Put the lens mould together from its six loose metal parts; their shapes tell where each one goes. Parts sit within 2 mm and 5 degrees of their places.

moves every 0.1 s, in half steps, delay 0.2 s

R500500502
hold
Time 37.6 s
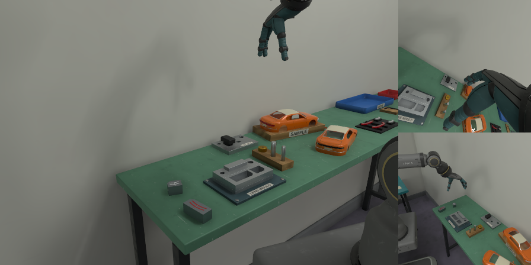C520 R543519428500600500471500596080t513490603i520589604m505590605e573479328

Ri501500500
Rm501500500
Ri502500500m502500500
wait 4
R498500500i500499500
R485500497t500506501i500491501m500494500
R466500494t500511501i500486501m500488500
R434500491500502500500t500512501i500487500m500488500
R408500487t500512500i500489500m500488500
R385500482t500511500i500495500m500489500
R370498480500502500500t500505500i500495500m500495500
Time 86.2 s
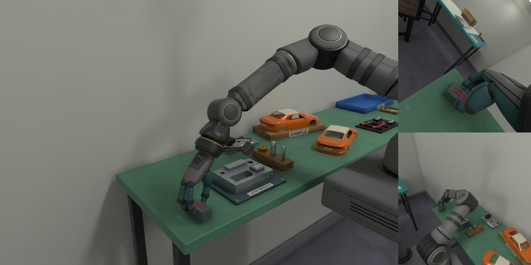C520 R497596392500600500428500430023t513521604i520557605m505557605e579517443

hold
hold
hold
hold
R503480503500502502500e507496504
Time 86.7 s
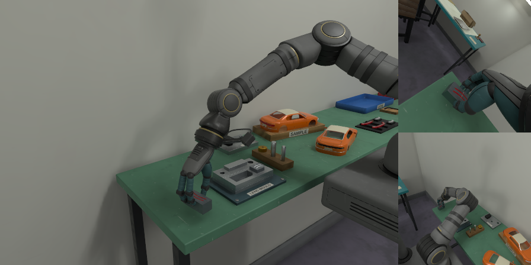C520 R497591392500600500428500430023t513521604i520557605m505557605e580515443

R503458505500504502500e513484503
R511428512500516502500
R519410518500528500500t500516496
R529412528498546500500
R537428536498560500500
R543454541500570500500
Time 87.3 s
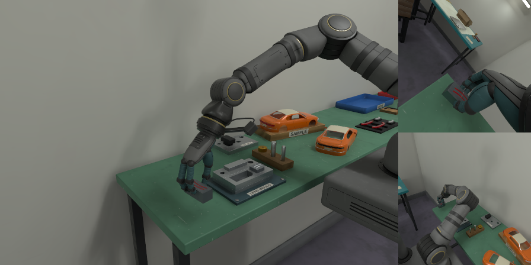C520 R498582393499600500424500435023t513521604i520557605m505557605e584510443

R544474545500572498500
R544486545500574498500
R544492547500574500500
R544494547500574500500
R544494547500574502500
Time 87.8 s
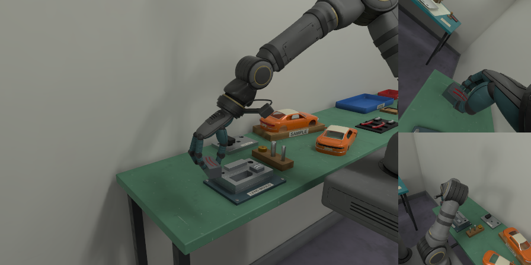C520 R505574399500600500405500469023t512521604i520557605m505557605e597490429

R544494547500574500500
R544494547500576500500
R544496547500576500500
R542500548500576502500
R542508548500576502500
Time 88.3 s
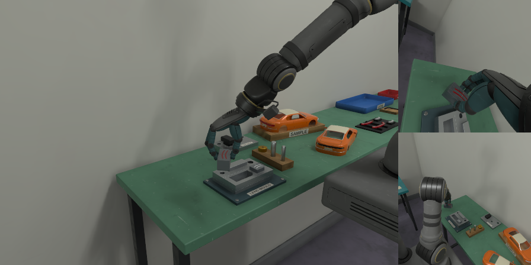C520 R514573409500600500403500523023t512521604i520557605m505557605e605482411

R542514546500574502500
R541532544500570500500
R538548540500562500500t502517495
R527558528500546500500
R517556519
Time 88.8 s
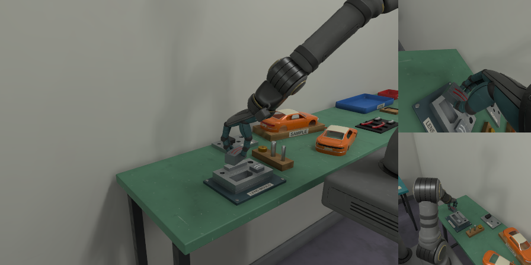C520 R523576418499600500426499568023t512521604i520557605m505557605e607482407

R508538508500512500500
R503520503
hold
hold
hold
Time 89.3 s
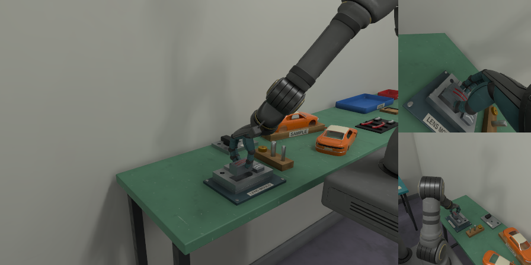C520 R526585422499600500442499581023t512521604i520557605m505557605e600484409

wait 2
R502502501498502500500
R502508501
R502512501498504500500
R502510501
R500508502
R500508502
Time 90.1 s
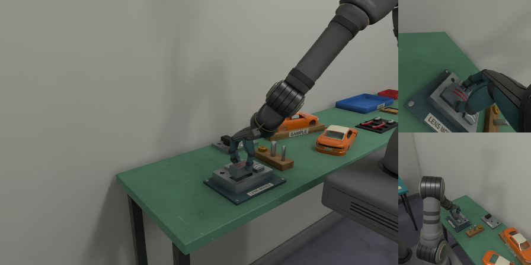C520 R526586421499600500442500582023t512521604i520557605m505557605e599484409

R500508502
R502508501
R502510501
R502510501
R500508502
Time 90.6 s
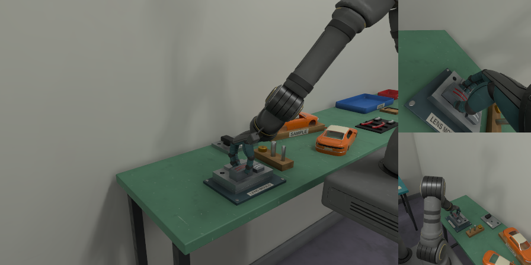C520 R526589421499600499443500582023t512521604i520557605m505557605e597485410

hold
Ri499491497
hold
Rm500493498
hold
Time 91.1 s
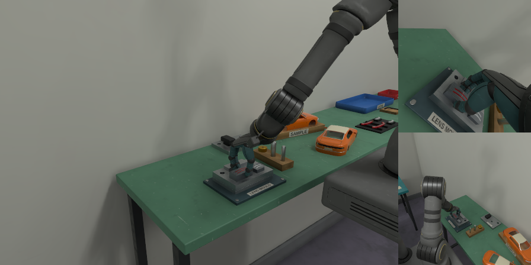C520 R526591421499600499443500582023t512521604i520556605m505557605e596486410

hold
R502500501
R502504501
R502506501
R500508502t502513497i499494498m500494498
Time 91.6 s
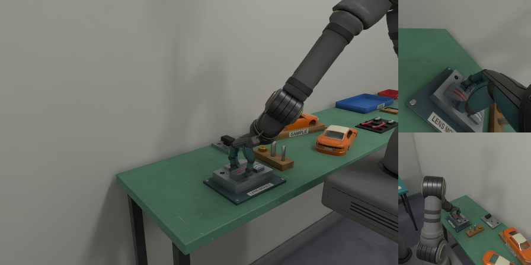C520 R526591421499600499443500582023t512521604i520556605m505557605e596486410

Rt500504499i500498499m500498499
R500500502t500499500i500501500m500501500
Rt500499500i500501500m500502500
Rt500499500i500502500m500502500e500502508
Rt500498500i500502500m500503500e501504520
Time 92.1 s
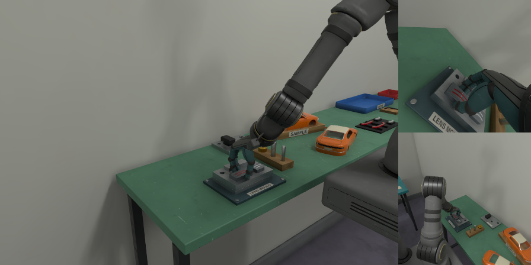C520 R526592421499600499443500582025t512520604i520557605m505557605e595486410

Rt500496500i500504500m500505500e500506535
Rt500496500i500503500e499508546
Rt500496499m500504500e498512554
Re498514560
Rt500499500e497520566
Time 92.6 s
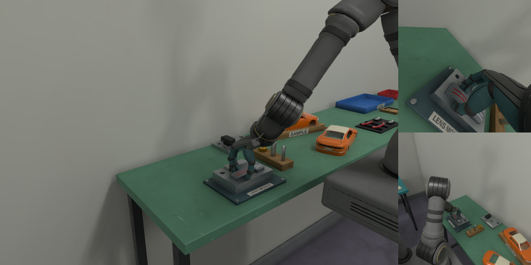C520 R526592421499600500443500582033t512516605i520562605m505562605e595487414

Rt500501501m500502501e497526573
Re498534579
R500492502t501505500i500497500m500496500e505530571
R500476502t501503500i500499500m500499500e515512544
R504452507498494500500t501507499i500497500m500496499e540486513
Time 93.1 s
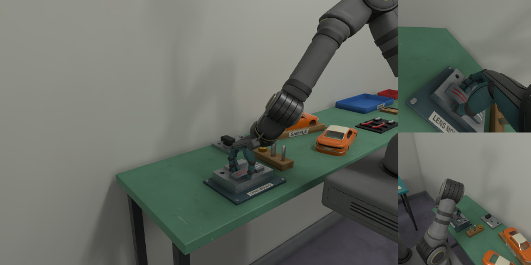C520 R526592421499600500443500582035t512515605i520562605m505564605e595491427

R514428517500482500500t501513497i499494499m500494498e576458482
R524422533500466500500t500501500i500499500m500498500e604444463
R535434545500448500500t500501500i500499500m500499500e617444449
R544456555500438500500t499495502i501502501m500501501e614454450
R549476560500432500500e604480490
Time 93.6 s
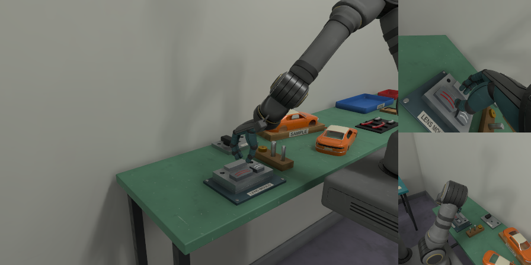C520 R528581424499600499435500576021t513524603i520557605m505558605e604488430

R552488564502430500500t500498500
R551494566500428500500t500499500
R549494567500426502500
R549496567500426502500
R549498567502426501500
